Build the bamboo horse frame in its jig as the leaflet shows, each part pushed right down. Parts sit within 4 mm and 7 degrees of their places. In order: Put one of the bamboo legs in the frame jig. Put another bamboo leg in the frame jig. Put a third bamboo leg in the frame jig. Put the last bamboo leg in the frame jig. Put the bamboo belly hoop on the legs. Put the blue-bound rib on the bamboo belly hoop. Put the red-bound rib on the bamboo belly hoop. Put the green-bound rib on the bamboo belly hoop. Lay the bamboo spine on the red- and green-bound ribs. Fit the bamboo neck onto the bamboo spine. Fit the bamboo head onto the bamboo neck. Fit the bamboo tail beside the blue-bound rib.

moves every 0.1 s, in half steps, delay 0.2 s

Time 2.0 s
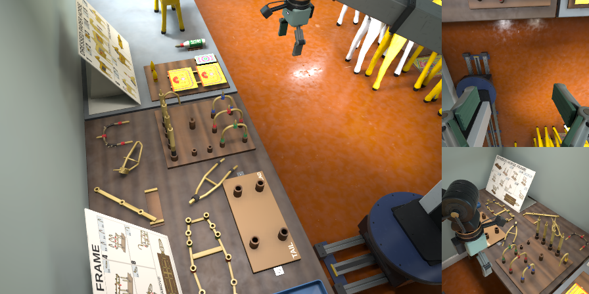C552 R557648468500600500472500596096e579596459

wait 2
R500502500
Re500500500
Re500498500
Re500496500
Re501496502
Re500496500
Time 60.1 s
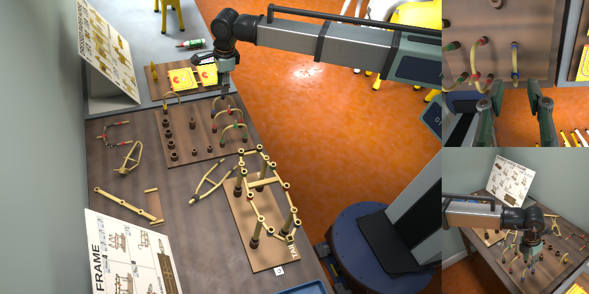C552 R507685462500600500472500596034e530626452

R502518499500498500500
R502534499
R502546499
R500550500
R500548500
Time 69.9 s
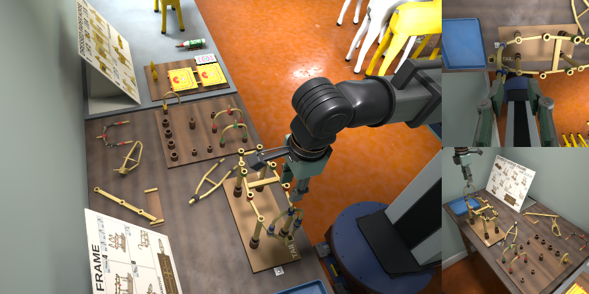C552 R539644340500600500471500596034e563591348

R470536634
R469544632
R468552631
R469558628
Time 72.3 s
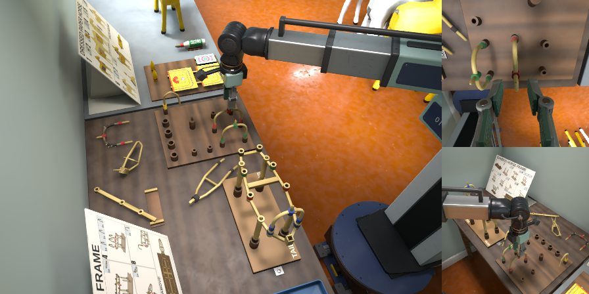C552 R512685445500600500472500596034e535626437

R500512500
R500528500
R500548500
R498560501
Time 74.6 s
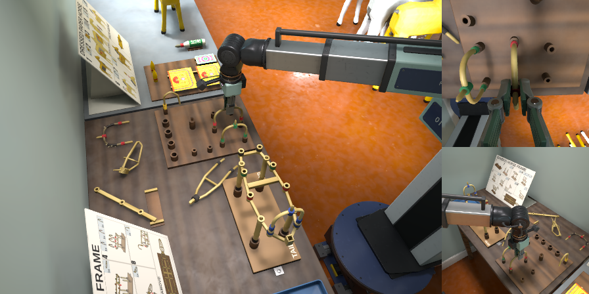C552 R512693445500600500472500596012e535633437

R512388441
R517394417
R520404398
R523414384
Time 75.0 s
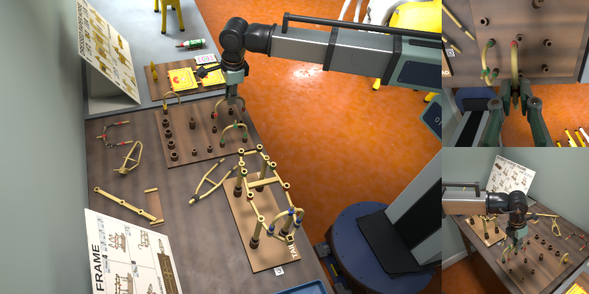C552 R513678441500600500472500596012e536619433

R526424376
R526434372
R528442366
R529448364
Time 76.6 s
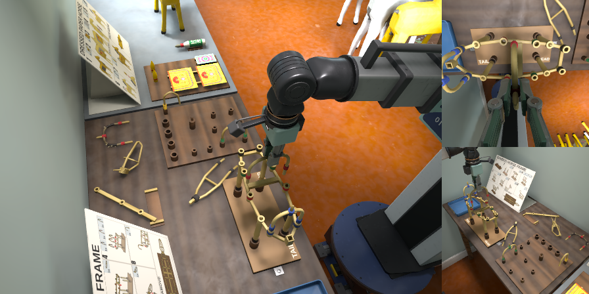C552 R533649358500600501472499596012e558595361

hold
hold
hold
R501506502
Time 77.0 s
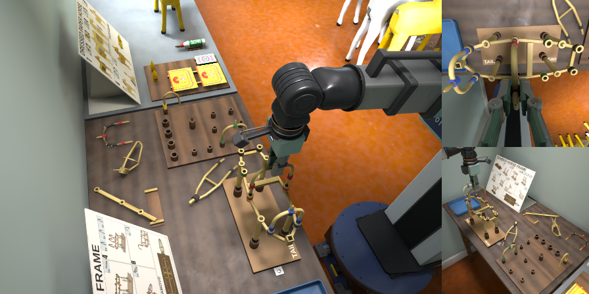C552 R534650355500600500472500596012e559596360

R501512502498500501500
R501516502
R500518500
R500522500
R500524500
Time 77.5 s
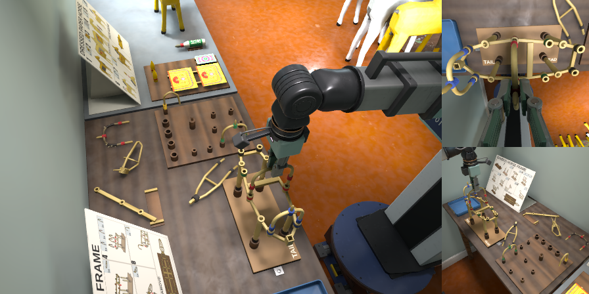C552 R534651355500600500472500596012e559597360

R500526500
R500526500
R500520500
R498514501
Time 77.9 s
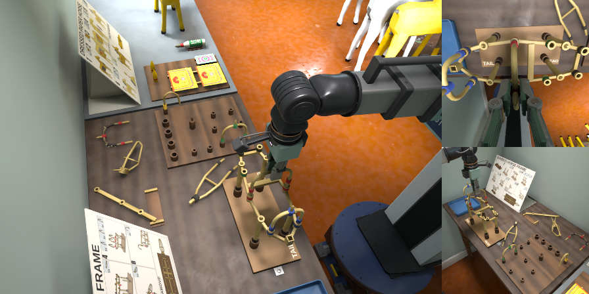C552 R534655355500600500472500596012e559600361

hold
R500502500
R500500500
hold
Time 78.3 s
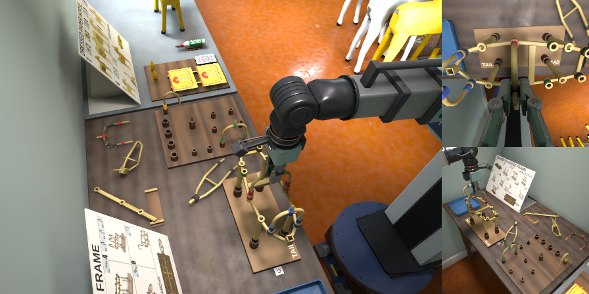C552 R534658355500600500472500596012e559602361

hold
R500500500500500500510
R500500500500500500505
hold
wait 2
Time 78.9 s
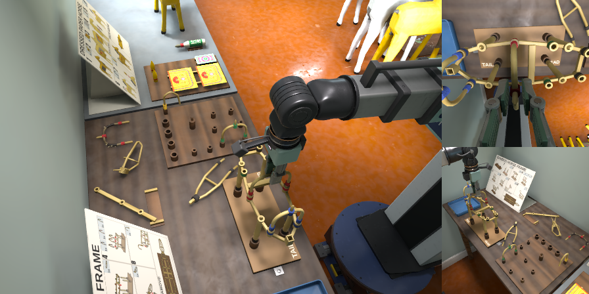C552 R534658355500600500472500596022e559602361

hold
R500500500500500500513
hold
hold
hold
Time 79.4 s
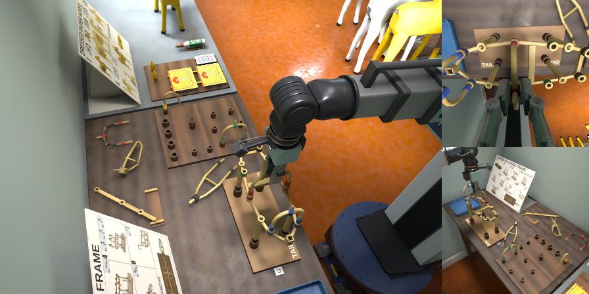C552 R534658355500600500472500596017e559602361

hold
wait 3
R500488500
R500476500
R500454500
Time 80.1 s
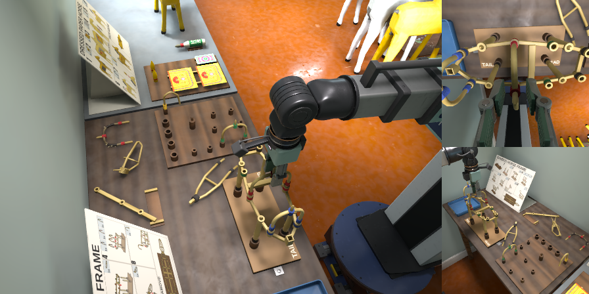C552 R534658355500600500472500596030e559602361

R501438502500500500504
R500436506
R497444514
R490462537
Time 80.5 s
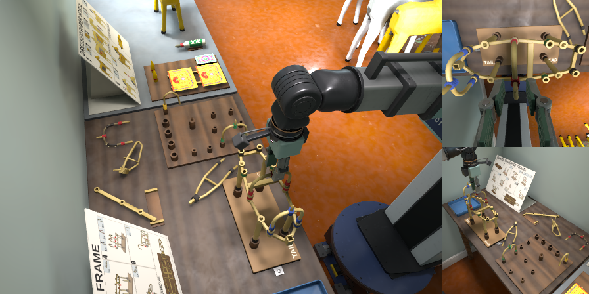C552 R534650356500600500472500596033e559597361

R482476564
R474496593
R470516615
R470536624
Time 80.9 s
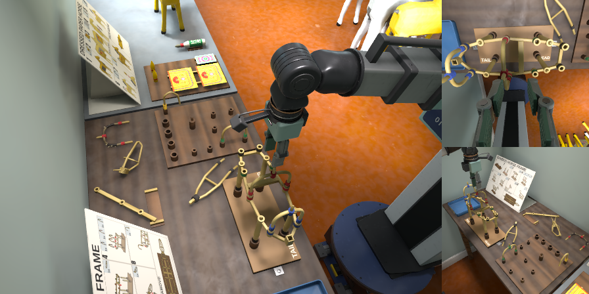C552 R533644362500600499472500596034e558591365

R472552623
R474564619
R475572615
R478580612
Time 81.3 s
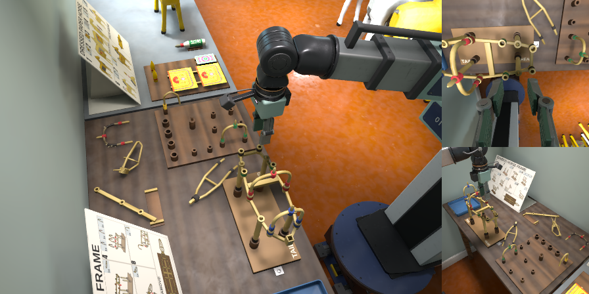C552 R527651384500600499472501596034e552597384

R479584609
R478586607
R478586607
R478586607
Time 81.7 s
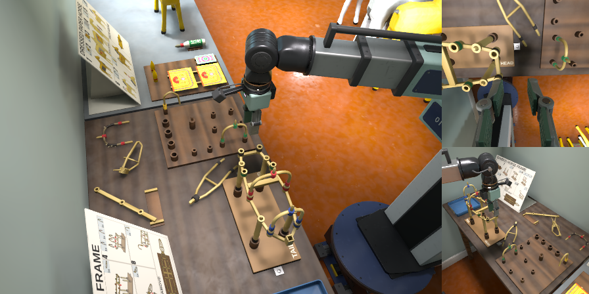C552 R523664402500600499472501596034e548608399

R478582607
R477572601
R478562592
R482546571
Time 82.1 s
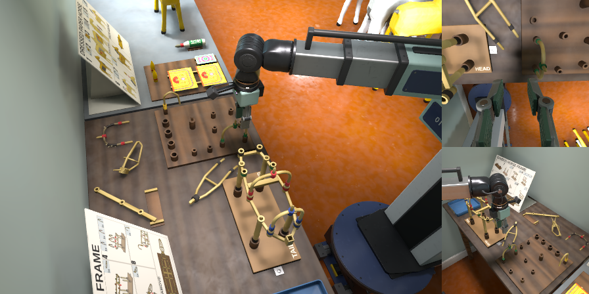C552 R520676417500600499472501596034e545617410

R487534547
hold
R498510510
hold
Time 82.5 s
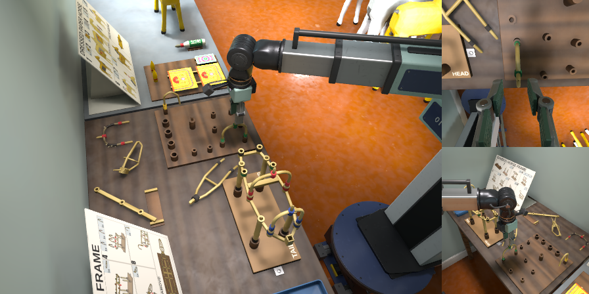C552 R517684428500600499472501596034e541624421

hold
hold
R500506500
R500516500502500499500
R500532500
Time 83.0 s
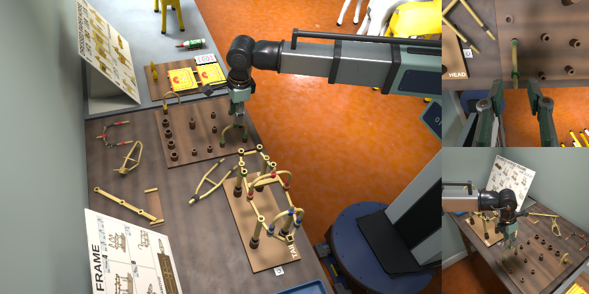C552 R517685429500600500472500596034e541625422

R500546500
R500550500
R500548500
R500538500
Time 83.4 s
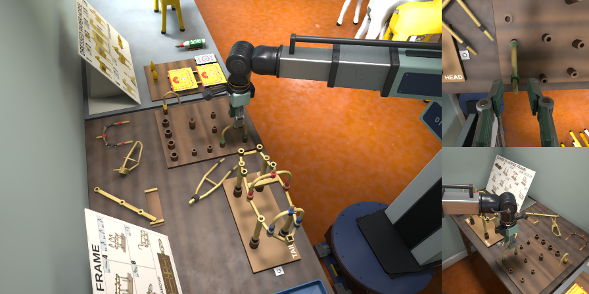C552 R517691429500600500472500596034e541631422

R500528500
hold
R500508500
hold
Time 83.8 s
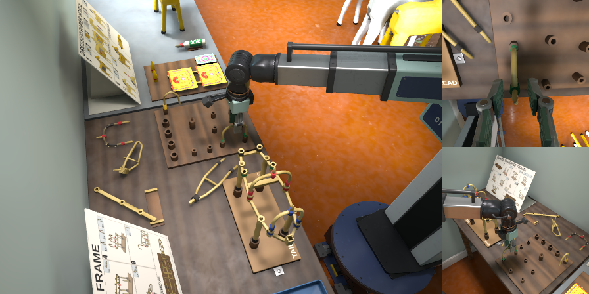C552 R517696429500600500472500596034e541635422

R500502500500500500466
R500500500
hold
hold
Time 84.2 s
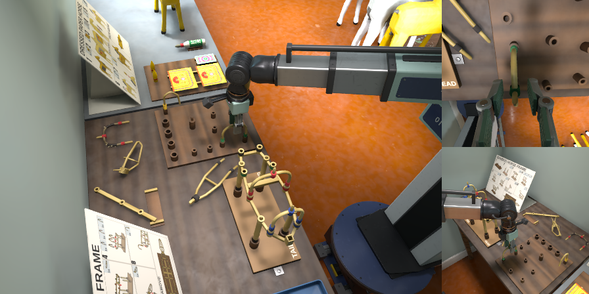C552 R517697429500600500472500596034e541636422

hold
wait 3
R500490500
R500476500
R502456499
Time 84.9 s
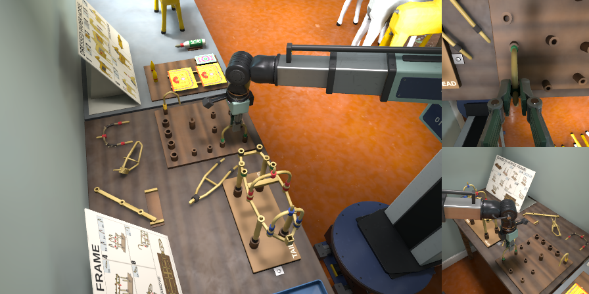C552 R517697429500600500472500596012e541635422

R503440497
R506424482
R511410465
R518400445
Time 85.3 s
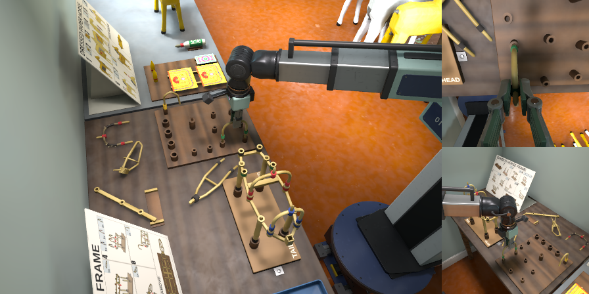C552 R517690428500600500472500596012e541628421

R522396430
R527396419
R526398413
R526402407
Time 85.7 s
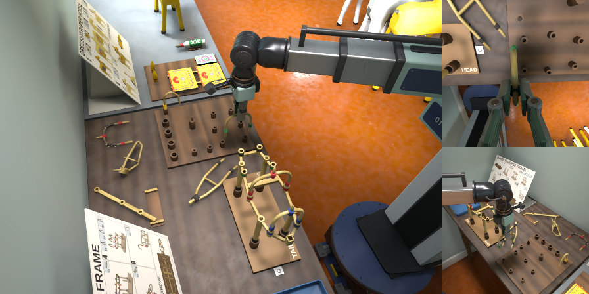C552 R520674420500600501472499596012e545614412

R524406403
R522414397
R521422389
R519440381499500498500
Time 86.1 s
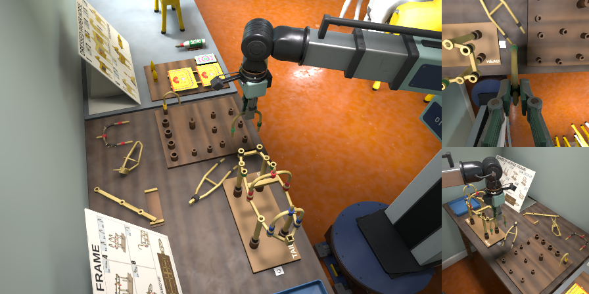C552 R524659407500600501472499596012e548604403

R519458375
R517482380
R515500392
R511512419
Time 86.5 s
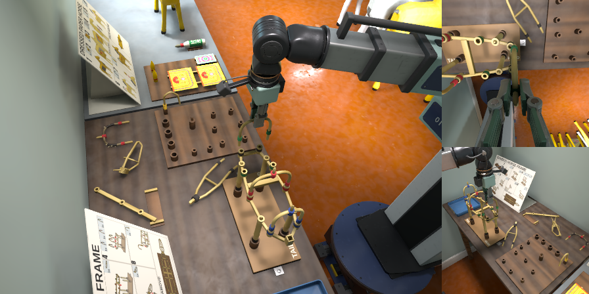C552 R527648388500600501472499596012e551595387

R508516447
R504514472
hold
hold
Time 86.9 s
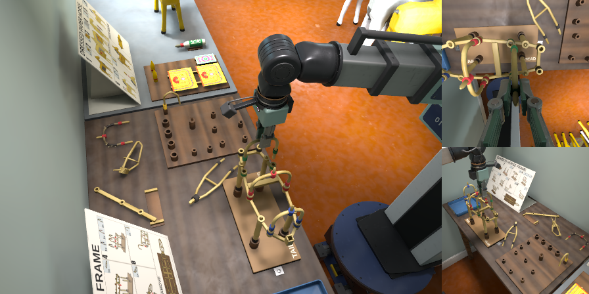C552 R529649373501600501472499596012e554596374

hold
hold
R501506502
R501512502501500502500
R501516502
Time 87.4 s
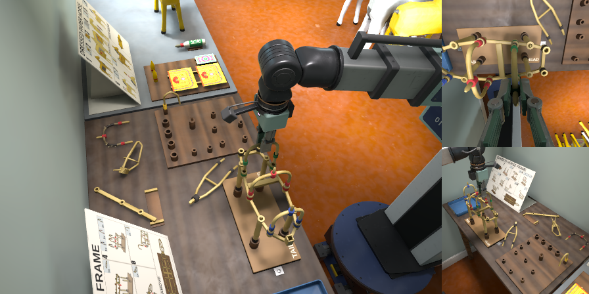C552 R529650372501600501472500596012e554596374

R503518501
R500522500
R500526500
R500526500
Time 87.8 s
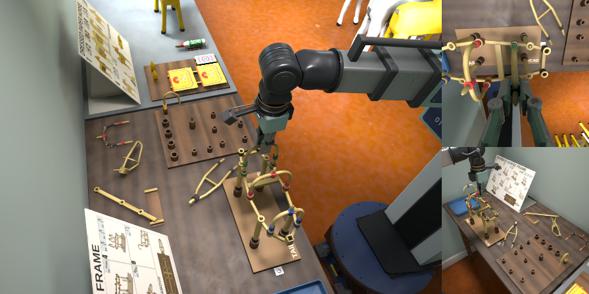C552 R530653372500600501472499596012e554599374

R500524500
R500518500
R500514500
hold
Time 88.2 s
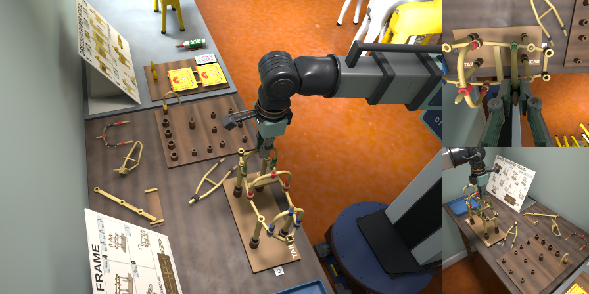C552 R530657372500600501472499596012e554602374

R500502500
hold
R500500500
hold
hold
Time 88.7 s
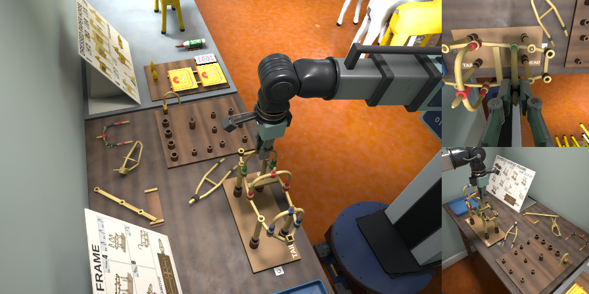C552 R530658372500600501472499596012e554602374

R500500500500500500510
R500500500500500500505
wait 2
R500500500500500500513
hold
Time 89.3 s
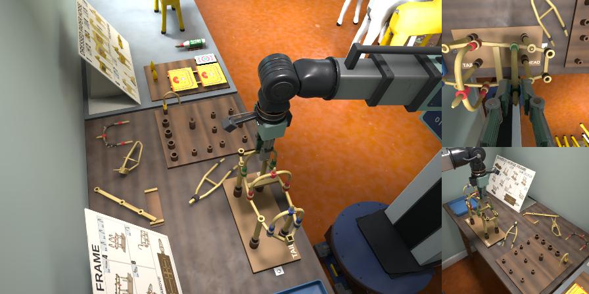C552 R530658372500600501472499596017e554602374

hold
hold
hold
hold
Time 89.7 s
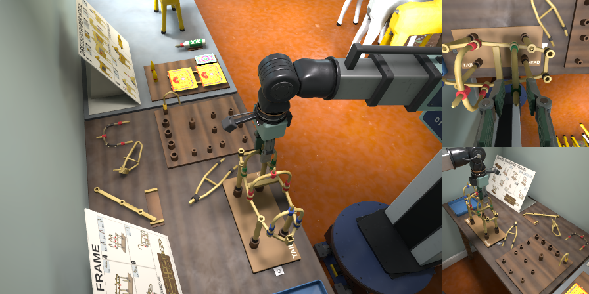C552 R530658372500600501472499596030e554602374

R500488500
R500474500
R500452500
R499438498500500500497
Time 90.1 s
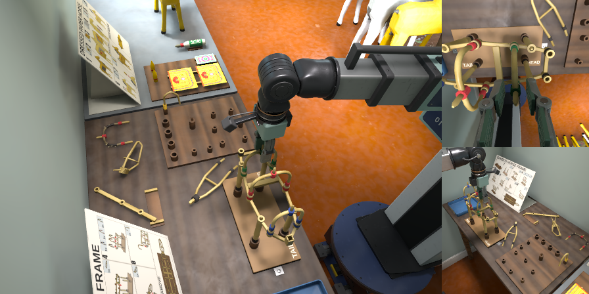C552 R530657372500600501472499596030e554601374

R495442498
R486458497
R465486495
R440510493
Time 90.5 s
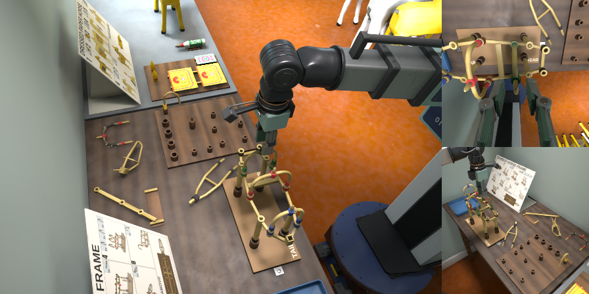C552 R529648372500600501472499596027e554594374

R411532490
R391548488500504500500
R378560489497512499500
R373566493496522500500
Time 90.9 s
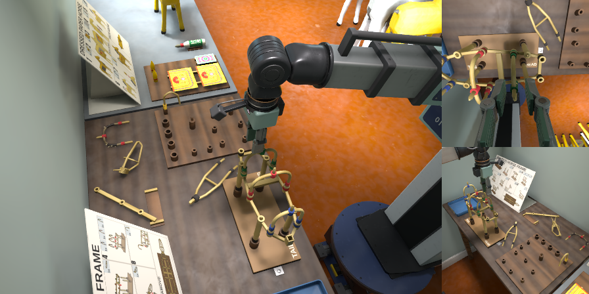C552 R519649371500600501472499596027e542596372

R373572497493530499500
R374574499493536499500
R375576503493538499500
R376578505493538499500
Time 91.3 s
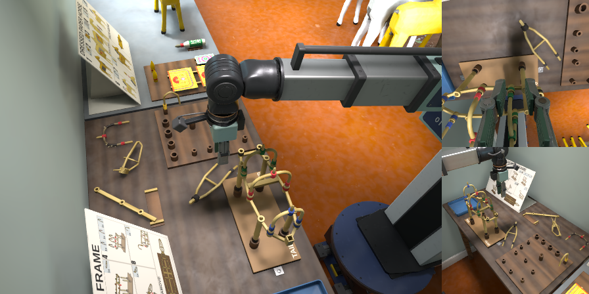C552 R499660369501600498484502599027e521606372

R378578508491538499500
R379580512491540499500
R378578515491540499500
R379580516493540499500
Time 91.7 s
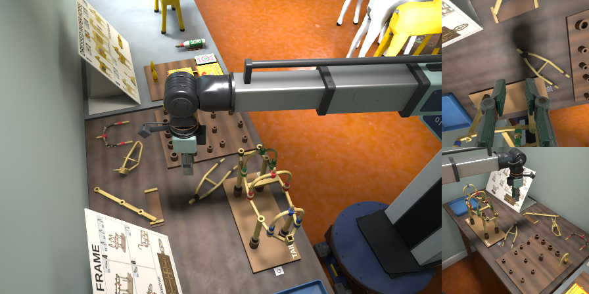C552 R479673370501600494506506600027e501617375

R378578519493540499500
R379578521493540499500
R379576521491538499500
R376576520493536499500
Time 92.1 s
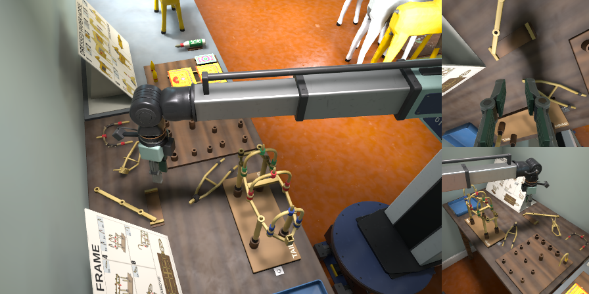C552 R459686373501599489528510595027e481628380

R376574520494528500500
R375572518496520500500
R385568516498510501500
R396562511
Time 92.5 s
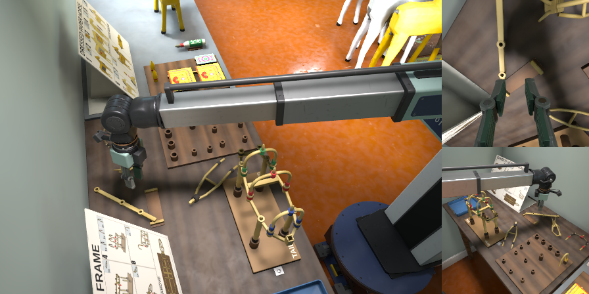C552 R442696375499599486544513589027e467637383

R421550507
R447536503
R474522500
R489510500
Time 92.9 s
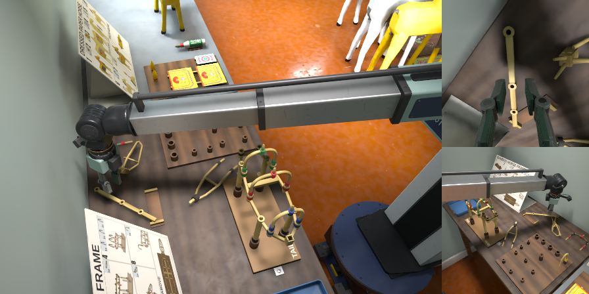C552 R424707377499599485548514587027e450646386

hold
hold
R499510498498500501500
R499520498496500502500
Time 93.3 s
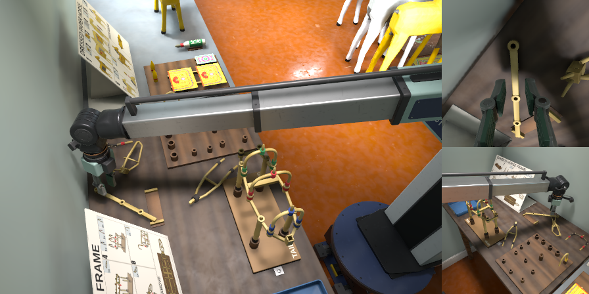C552 R421709378498599485548514587027e446649386

R498534496
R498540494
R498538494498500501500
R498532494
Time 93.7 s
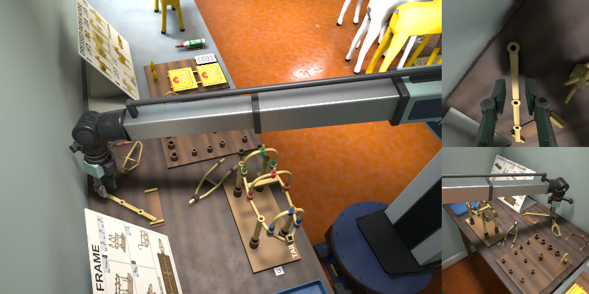C552 R421713377498599483548516586027e446652386

R499520498
R499510498
hold
R500500500500500500473
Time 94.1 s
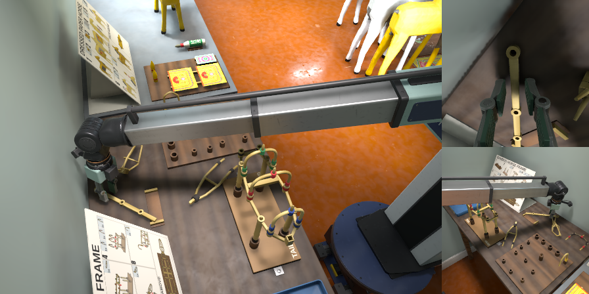C552 R420718376498598483548516586027e446657386

hold
hold
R500500500
hold
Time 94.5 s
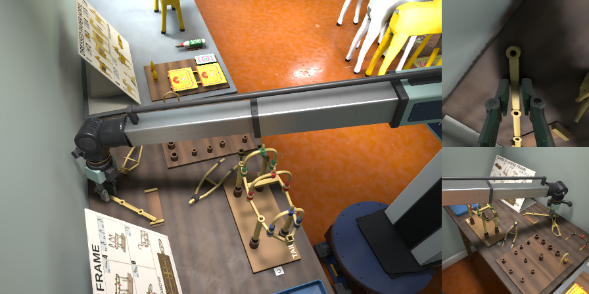C552 R420718376498598483548516586011e446657386

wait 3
R500488500
R502476499
R512462497500492500500
R526452495501482502500
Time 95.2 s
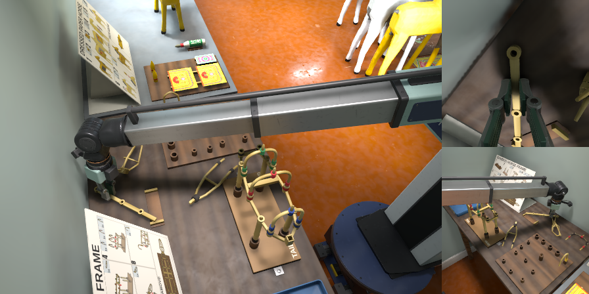C552 R420717376498598483548516586011e446657386

R543444493501470502500
R554438490501462502500
R560434488498454501500
R565434485498452501500
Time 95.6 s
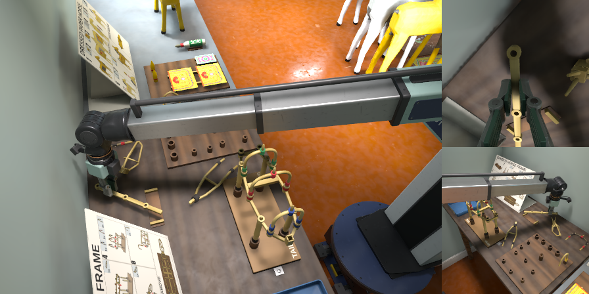C552 R426708375499599483536516592011e451648385

R572432485498450501500
R579428482500450500500
R583422480500450500500
R588422478500450500500
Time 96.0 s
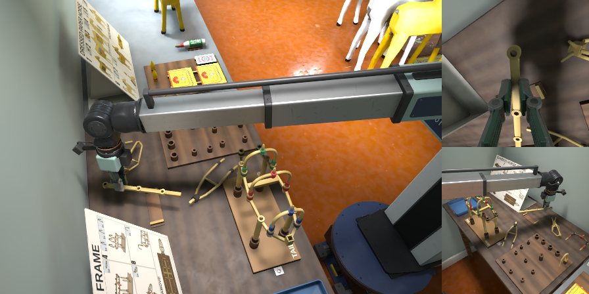C552 R437697373503598482509517598011e460638383

R592418476500450500500
R596416475499448503500
R599418473499448503500
R602418470498448501500
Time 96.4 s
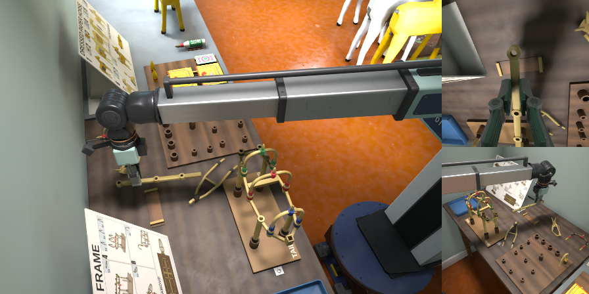C552 R452684369507598484481517597011e473626379

R604420469500450500500
R606420468500450500500
R606422468500450500500
R605424466500450500500
